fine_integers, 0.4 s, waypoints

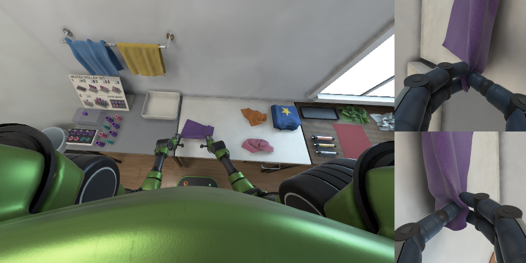R 469 -56 872, 79 25 -56, 58 0 81, 0, tips 0 -9 145, 12 7 148, -12 6 147. L 470 159 870, 78 -26 -56, -58 0 -81, 0, tips 0 16 143, 12 1 145, -12 0 146. Base. Head 3 66. Camera 92 3 1826, 41 2 -91, 5 -100 0
46934,-5573,87152,15973,18171,10952,0,0,-859,14490,1152,662,14752,-1152,650,14687,47001,15938,86966,-15944,18269,-11079,0,0,1580,14279,1151,129,14478,-1152,-12,14609,0,0,0,489,11506

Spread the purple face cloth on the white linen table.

41886,-5586,84317,15289,17667,11443,0,0,1671,13044,1152,-1527,13600,-1151,-1481,13567,41908,15910,84083,-15268,17761,-11519,0,0,-324,13372,1151,1611,13648,-1152,1709,13572,-7,20,2,489,11506
